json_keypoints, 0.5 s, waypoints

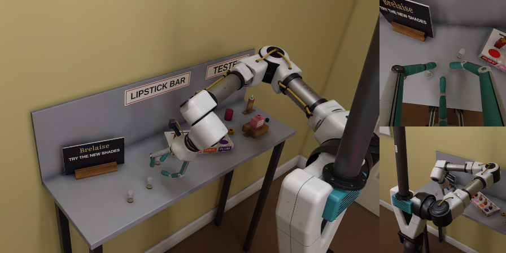R 520 66 71, 59 5 -81, -33 -90 -29, 36, tips 0 -25 199, 21 12 199, -21 12 200. Base. Camera -152 680 858, 56 -61 -56, -68 -73 11
{"arm": {"points": [450.1, 59.9, 168.1, 529.6, 90.8, 79.1, 511.1, 40.5, 62.8], "thumb": [0.0, -24.6, 199.4], "index": [20.9, 12.4, 199.2], "middle": [-20.9, 12.3, 199.7]}, "base": [0.0, 0.0, 0.000]}

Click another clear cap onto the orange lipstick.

{"arm": {"points": [513.8, -6.7, 167.2, 587.1, 36.1, 78.0, 576.6, -16.2, 61.6], "index": [20.9, 12.6, 199.1], "middle": [-20.6, 12.4, 199.6]}}
